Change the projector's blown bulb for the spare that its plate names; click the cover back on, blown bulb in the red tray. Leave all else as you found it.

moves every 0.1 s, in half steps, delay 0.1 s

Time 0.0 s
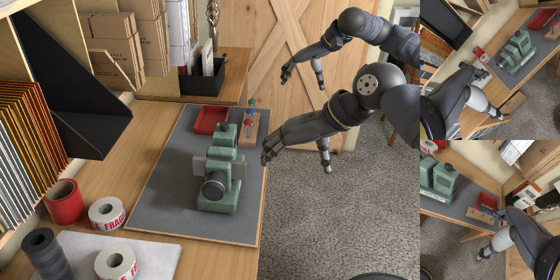C536 R565627489500600500409500542096t515488623i521606624m504606625r487607622l472604602e636606538 L540614383500600500591500459096t515512623i521394624m504394625r487393622l472396602e601585305

hold
B503500505
B512500517
B523501534
R490504499 L492504500 B533501549
L488506497 B540502559
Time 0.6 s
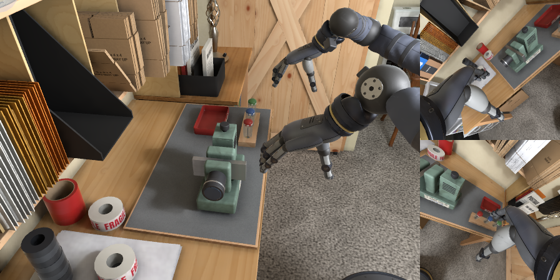C536 R555626483499600500406499535096t515488623i521606624m504606625r487607622l472604602e625606538 L537614376499600500594501465096t515512623i521394624m504394625r487393622l472396602e602585303

R490504495 L492504496 B544503565
R498500496 B545503566
B542502560
B536502553
L504498502 B529501543
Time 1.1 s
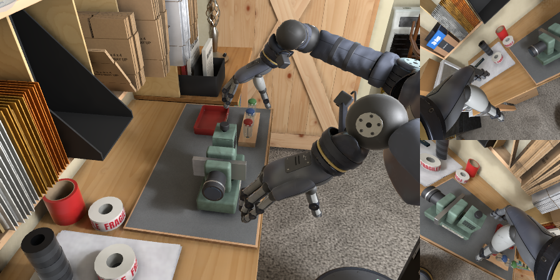C536 R517627459500600500401500512096t515488623i521606624m504606625r487607622l472604602e574606529 L526615350500600500599500489096t515512623i521394624m504394625r487393622l472396602e609585296

B519501527
L504498502 B507500511
R508496504 L506496504
hold
R506498504
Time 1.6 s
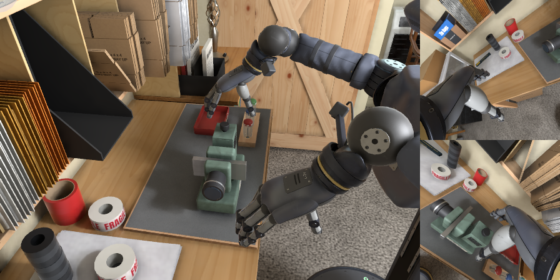C536 R509627451500600500400500505096t515488623i521606624m504606625r487607622l472604602e556606523 L525614343500600500600500496096t515512623i521394624m504394625r487393622l472396602e612585294

hold
hold
hold
hold
hold
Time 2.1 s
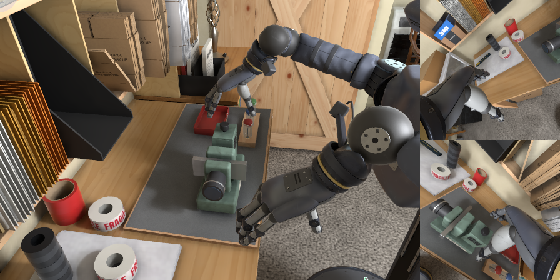C536 R509627451500600500400500505096t515488623i521606624m504606625r487607622l472604602e556606523 L525615343500600500600500496096t515512623i521394624m504394625r487393622l472396602e612585294

hold
hold
Rr500499500
Ri501500500m501500500r500480501l501492504
Ri502500500m502500500r501448487l503463506
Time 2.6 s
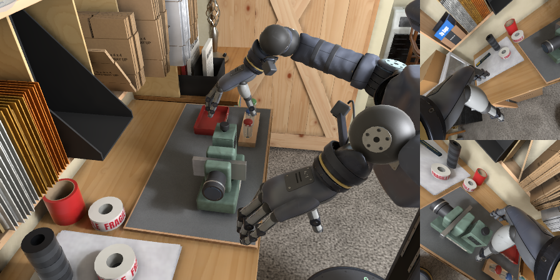C536 R509627451500600500400500505096t515488623i521606624m504606625r487606622l472604602e556606523 L525614343500600500600500496096t515512623i521394624m504394625r487393622l472396602e612585294

Rr502437457l507439486
Ri502500500r502456447l507444457
Rr502484459l505472452
Rr501498486l501496470
Rr500500498l500501493
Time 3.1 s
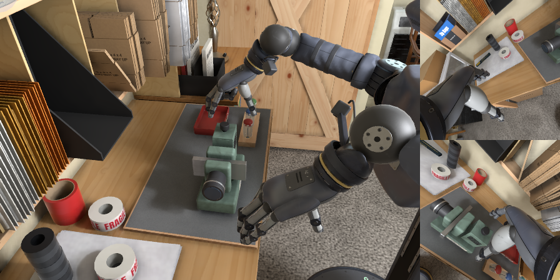C536 R509627451500600500400500505096t515488623i524605624m506606625r490540570l479538565e556606523 L525614343500600500600500496096t515512623i521394624m504394625r487393622l472396602e612585294

R500500504t500504501i500493501m500496500r500500497l500500497
R499500516500504500500t500512501i500485501m500488500l500500498
R500502534500508500500t500511501i500486501
R499504560500512500500t500513500i500489500m500488500
R497506582500518500500t500512500i500489500m500488500
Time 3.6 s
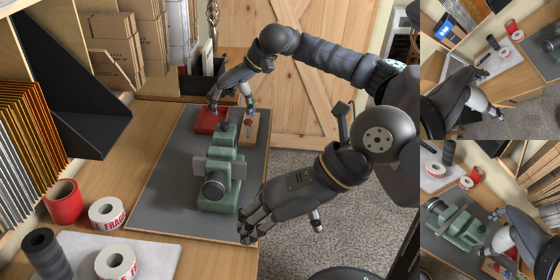C536 R509627456500600500400500509079t515499624i524591626m506595625r490540567l479539559e558606525 L525614343500600500600500496096t515512623i521394624m504394625r487393622l472396602e612585294

R496506598500522500500t500513500i500489500m500488500
R496506604500522500500t500513500i500489500m500488500
R496506604500522500500t500505500i500495500m500494500
R496506604500524500500t500503500i500497500m501495500
R496506604500524500500t500503500m501496500
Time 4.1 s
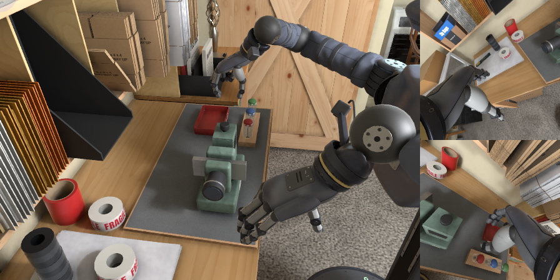C536 R508629484500600500404500529049t515514624i524577626m506580625r490540567l479539559e569610540 L525614343500600500600500496096t515512623i521394624m504394625r487393622l472396602e612585294

R496506604502524500500t500505499i500496499m500497499r500500499
R496506604502524500500t501519497i499490498m499491498r500500497l500500498
R496506604500522500500t500504500i500498500m500497500r500500499l501500500
R496506598500522500500t500497501i500503501m500501501r500500501l500500501
R497504588502520500500
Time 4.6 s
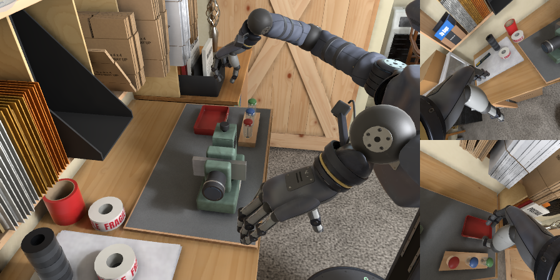C536 R507631515500600499414500552035t515523624i524573625m506574625r490540565l479539559e585614552 L525614343500600500600500496096t515512623i521394624m504394625r487393622l472396602e612585294

R496504566502514500500r500500501
R498502542500510500500
R499502520
hold
hold
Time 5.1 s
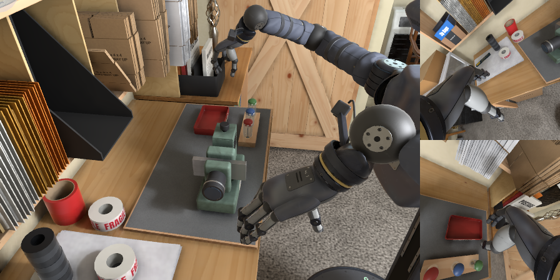C536 R506631526500600500419500558043t515518625i524576626m506576625r490540566l478539560e588615554 L525614343500600500600500496096t515512623i521394624m504394625r487393622l472396602e612585294

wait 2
L500498498
L500498492502498500500
L503496486506494502500
L503496482508492502500
L503496478508492500500e514512493
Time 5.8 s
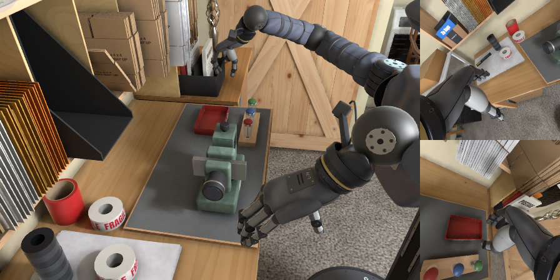C536 R506632526500600500419500558043t515518625i524576626m506576625r490540566l478539560e588615554 L525614342499600502600501498096t515512623i521394624m504394625r487393622l472396602e612587293

L504494474510490501500e517516491
L506492472512490503500e515528487
L506494468514488503500e517536485
L504496466516488503500e513538487
L504498468518488501500e509542486
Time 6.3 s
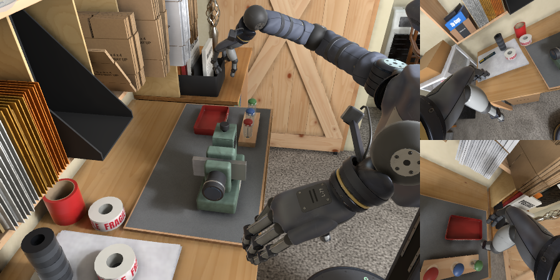C536 R506632526500600500419500558043t515518625i524576626m506576625r490540566l478539560e588615554 L526612335496599513600503508096t515512623i521394624m504394625r487393622l472396602e616594289

R500498500 L502500472520490501500e507546486
L500502474522490501500e501548488
L499504478522490501500e497550490
L497506486524494501500e490554491
L492506492524496499500
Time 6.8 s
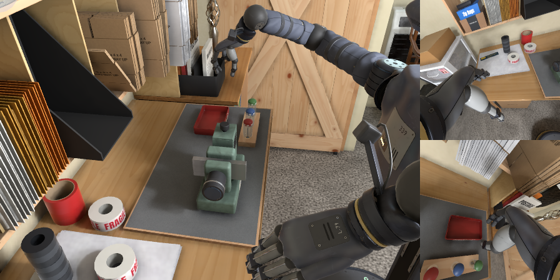C536 R506631526500600500419500558043t515518625i524576626m506576625r490540566l478539560e588615554 L526612328493594532598501518096t515512623i521394624m504394625r487393622l472396602e617607286

L486506499524498499500
L483506509524500497500e464552500
Re500498498 L479504521522504497500e464536504
Re500500498 L478498531520506497500e451536507
L476492541518508497500e439532510
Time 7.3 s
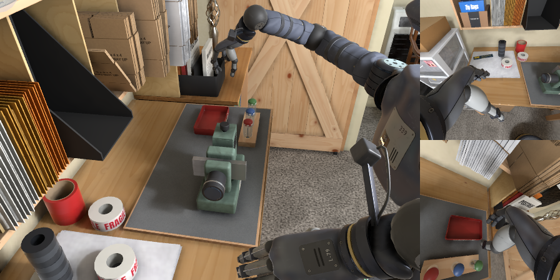C536 R506631526500600500419500558043t515518625i524576626m506576625r490540566l478539560e588614554 L522613330494585553598496518096t515512623i521394624m504394625r487393622l472396602e609622285

L473486549514510497500e431524516
L471480558512512497500e425512522
L472474568508514496500e424504526
L473472579504516498500e420492531
L466474598502518496500e411484541
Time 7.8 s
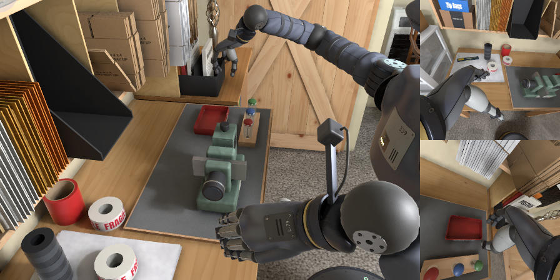C536 R506631526500600500419500558043t515518625i524576626m506576625r490540566l478539560e589614554 L515609345503577564599490507096t515512623i521394624m504394625r487393622l472396602e589627291

L457482622500520494500e399474556
L454492638496520494500e400470566
Re500498500 L460500644490518493500e407466575
L470502644488516495500e419460577
L482500643484514499500e431454580
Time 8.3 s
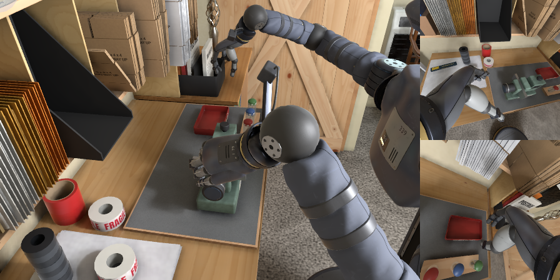C536 R506631526500600500419500558043t515518625i524576626m506576625r490540566l478539560e588614554 L505605379520578559598484489096t515512623i521394624m504394625r487393622l472396602e563620307

L492502640482512503500e439450587
L500504634480510505500e449448589
L505506624478508507500e461446586
L509508615475508509500e471442586
L514508605475506509500e481444583
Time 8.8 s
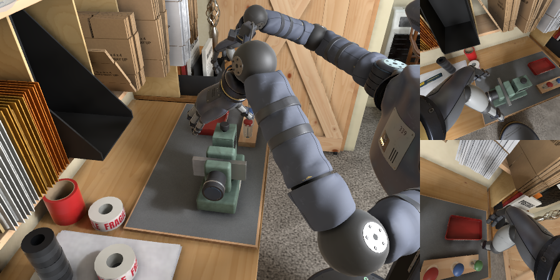C536 R506631526500600500419500558043t515518625i524576626m506576625r490540566l478539560e588615554 L503607416524588541597483481096t515512623i521394624m504394625r487393622l472396602e547605332

L515510593477504511500e487448581
L515512583477502513500e496452574
L516512573479502515500e500456570
L514510563481502515500e504460562
L511510553481500513500e509464559
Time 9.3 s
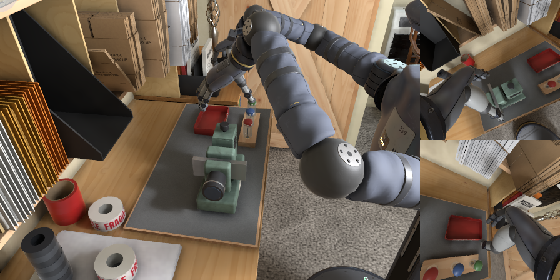C536 R506631526500600500419500558043t515518625i524576626m506576625r490540566l478539560e588615554 L507610441515597518597489480096t515512623i521394624m504394625r487393622l472396602e544591354

L509508545483500513500e509470553
L510508537487500511500e510476543
L508506529489500511500e510480535
L505504522491500510500e508484529
L503502516494500506500e507488522
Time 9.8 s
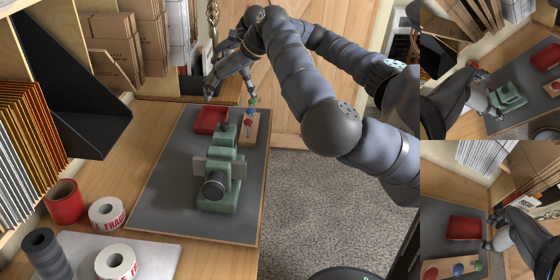C536 R507631526500600500419500558043t515518625i524576626m506576625r490540566l478539560e588615554 L509613452504600504598497481096t515512623i521394624m504394625r487393622l472396602e547583368

L504502508496500504500e505492512
L502502504
hold
hold
hold
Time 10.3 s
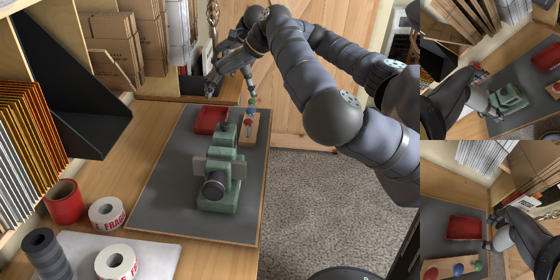C536 R506631526500600500419500558043t515518625i524576626m506576625r490540566l478539560e588615554 L509613455500600500598500481096t515512623i521394624m504394625r487393622l472396602e548581371

L496516500t500493501i500507501m500508500r500508500l500505503
L492534502t500489501i500512501m500512500r500512500l500509505
L484554503t500492501i500507501m500512500r500512500
L480566503t500494500i500505500m500505500r500505500l501504502
L482560501t500495501i500503500r500502500l501502501
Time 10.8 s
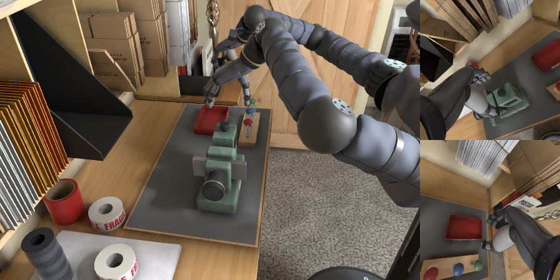C536 R507631526500600500419500558043t515518625i524576626m506576625r490540566l478539560e588615554 L507622455500600500598500481083t515502624i521404626m504406625r488405622l472404607e546585371

L488542501t500482501i500510501m500503500
L496520502t500495500i500501500m500502500
Lt500487500i500505501m500505500
Lt500509499i500496499m500499500
hold
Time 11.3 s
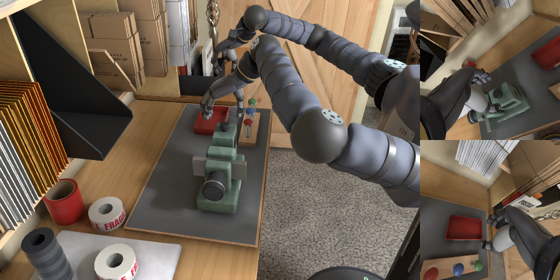C536 R507631526500600500419500558043t515518625i524576626m506576625r490540566l478539560e588615554 L505630456500600500598500481065t515490625i521411626m504409625r488406622l473405607e543590371

L498500498
L498504498t500503500i500501500m500501500r500502500l500501501
L500516500i500501500e500500498
L500530500t500499500r500502500
L500544500
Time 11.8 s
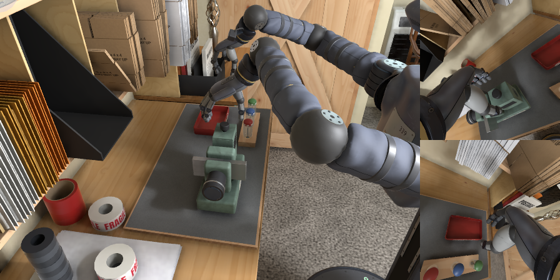C536 R506631526500600500419500558043t515518625i524576626m506576625r490540566l478539560e588615554 L504632455500600500598500481075t515498625i521408625m504408625r488407622l473407608e543590371

L500558498
L500562498
L500560500
L500546500
L502532500e498506500
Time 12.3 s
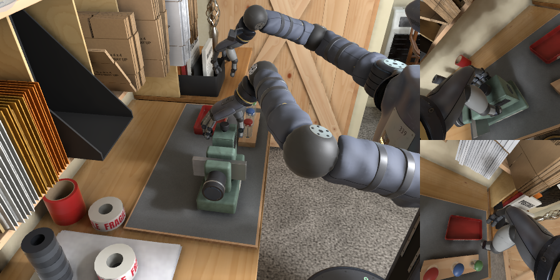C536 R506631526500600500419500558043t515518625i524576626m506576625r490540566l478539560e588615554 L504648455500600500598500481074t515498625i521408625m504409625r488408622l473407608e541597370

L502516500
L502504500
Li500501500m500501500r500501500l500502501
Lt500496500i500505500m500505500r500505500l500509502
hold
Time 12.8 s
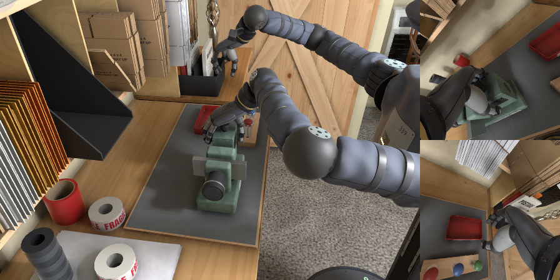C536 R507631526500600500419500558043t515518625i524576626m506576625r490540566l478539560e588615554 L505651455500600500598500481074t515498625i521409625m504409625r488408622l473407608e540598370

Lt500496500i500505500m500505500r500505500
Lt500496500i500505500m500505500r500505500l500504500
Lt500496500i500505500m500505500r500505500l500504500
Lt500496500i500505500m500505500r500505500l500499500
Lt500496500i500499500m500499500r500505500
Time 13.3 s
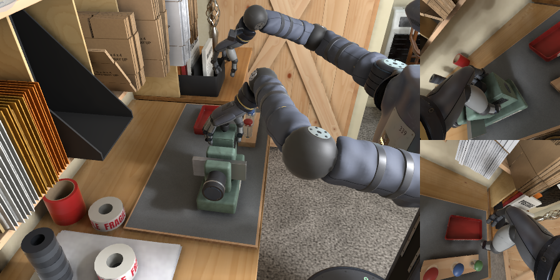C536 R506631526500600500419500558043t515518625i524576626m506576625r490540566l478539560e588615554 L504651455500600500598500481061t515492625i521416625m504416626r488416622l472418609e540598370

Lt500496500i500499500r500499500
Lt500501500r500499500
Lt501478497i500513499m500508499r500503500
Lt503458488i499525496m500515497r500506500l500501500
Lt505446478i499533493m500519496r500508499l500502500
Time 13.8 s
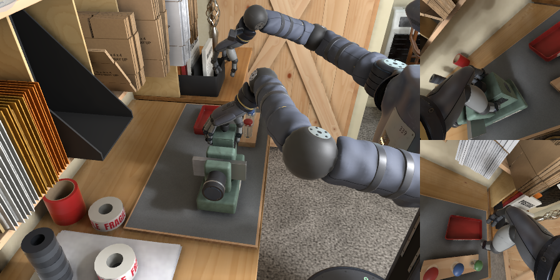C536 R506631526500600500419500558043t515518625i524576626m506576625r490540566l478539560e588615554 L504651455500600500598500481055t515487624i521417625m504416625r488416622l472415610e540598370

Li499531493m500517496r500508499
Lt506446477i500534492m500520496r501509499l500502500
Ll500502500
hold
Lm501520495l500502500
L500494500
L500486500
L500478500t505446476l501503500
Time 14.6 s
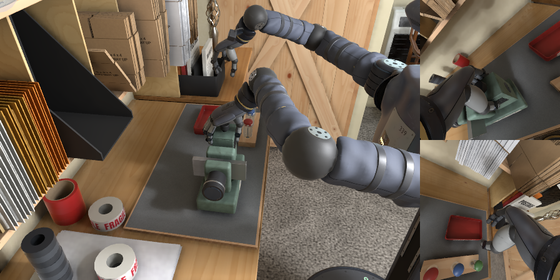C536 R506631526500600500419500558043t515518625i524576626m506576625r490540566l478539560e588615554 L504651455501600500598499481053t516486625i522418625m504417626r488417622l472417609e540598370

L500468500
L502478498
hold
L500498500
hold
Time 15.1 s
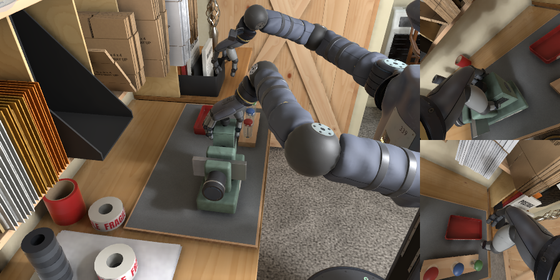C536 R507631526500600500419500558043t515518625i524576626m506576625r490540566l478539560e588615554 L504647455500600500598500481053t517486625i522418625m504418625r488418622l473419609e541597370

hold
L502488498
L502472498
L500448500
L500426500
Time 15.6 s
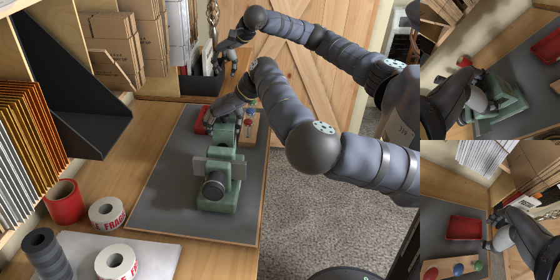C536 R506631526500600500419500558043t515518625i524576626m506576625r490540566l478539560e588615554 L504642455500600500598500481053t517486625i522418625m504418625r488418622l473419609e541595370

R500500492500504500500 L502408500
R503500482500508500500 L502400498e520454509
R502500466500516500500 L506418474t503446476r500508499l502502500e517460483
R501500448500524500500 L512450437500504500500e511478441
R500500432502528500500e452478467 L515478409500506500500e507496408
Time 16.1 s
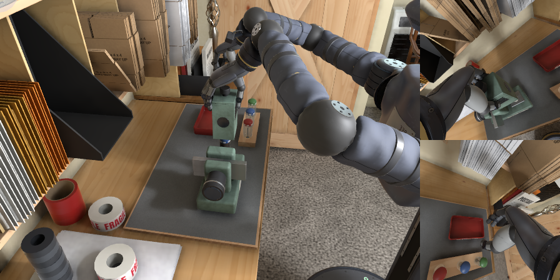C536 R507632521500600499425500566043t515518625i524576626m506576625r490540566l478539560e585614552 L505620452500600500598500480053t517486625i522418625m504418625r488418622l473419609e545585369

R501500422502532500500e450464461 L516496395500506500500e510506396
R503500422500534500500e451456455 L518504395500506500500e514512395
R504502426500534498500e451452449 L520506399500506500500e522516397
R502502430500532500500e457438443 L520506401500506500500
R502502428498532500500e465430440 L520506401498506498500
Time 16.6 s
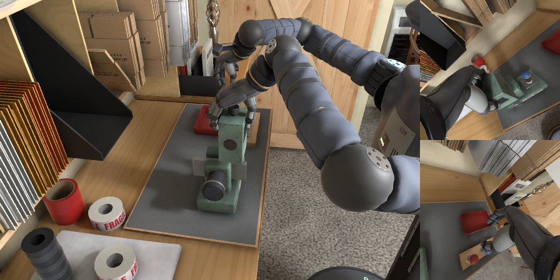C536 R507632500500600500448500586043t515518625i524576626m506576625r490540566l478539560e572604540 L510620424499600500597501475053t517486625i522418625m504418625r488418622l473419609e549587342

R502500426498534500500e468430432 L520512401498506498500
R502500426500534500500e468438426 L518522403500506500500
R502500426500534500500e469448420 L515542419500506500500t502445476l500503500
R502504426500534500500e471458418 L511568441500506500500
R498510424500534500500e471462408 L508586464498506498500
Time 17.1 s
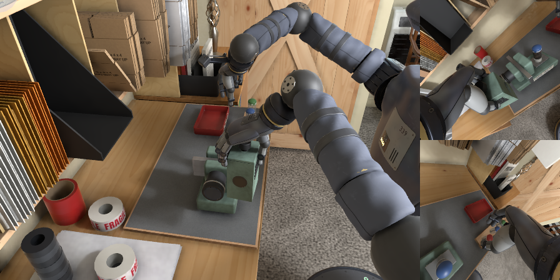C536 R507633480500600500478500598043t515518625i524576626m506576625r490540566l478539560e562587521 L515628399499600500595501469053t517486625i522418625m504418625r488418622l473419609e560596316

R493514419500532500500e476462398 L503594484498504498500
R491518421498530500500e482468397 L500594494500504500500
R488520429498526500500e485482407 L502592494
R491518443500520500500e484502431 L504574496500502500500l502503500
R494512462500514500500e485512455 L502550498500502500500
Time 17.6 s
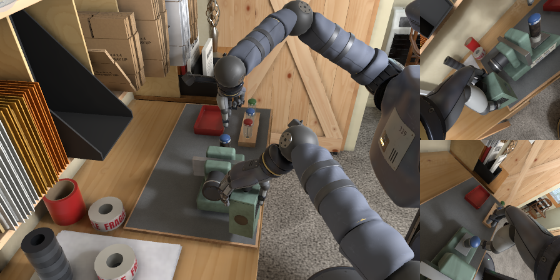C536 R505637459500600500507500600043t515518625i524576626m506576625r490540566l478539560e556578494 L515653394500600500594500465053t516486625i522418625m504418625r488418622l473419609e563609309

R497508482 L500528502500502500500
R500504496498502500500
L502498502
R500498500
hold
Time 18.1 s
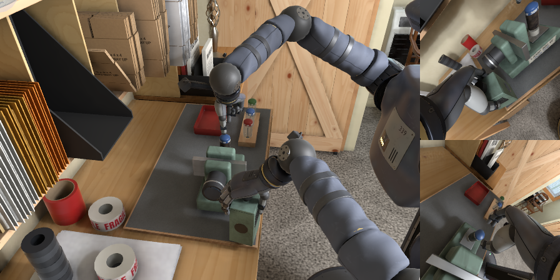C536 R504639455500600500512500599043t515518625i524576626m506576625r490540566l478539560e554580488 L515659394500600500593500464053t516486625i522418625m504418625r488418622l473419609e563612308

Rt500501500i500499500m500499500
R500506502500502500500
R502514502500506500500 Lt501445476
R502526502500512500500
R500538500500518500500
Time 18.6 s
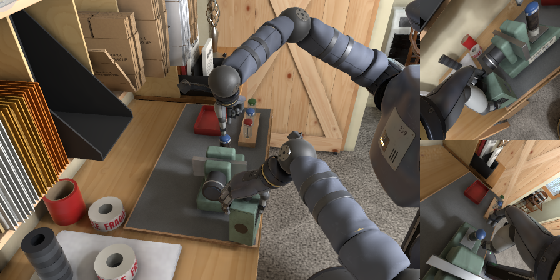C536 R504641455500600500515500599042t515518625i524575626m506575625r490540566l478539560e553581488 L516659394500600500593500464053t516486625i522418625m504418625r488418622l473419609e563612308

R500546500500522500500
R500548500500522500500 L500500500
R500540500500518500500
R500528500500514500500
R502516500500508500500
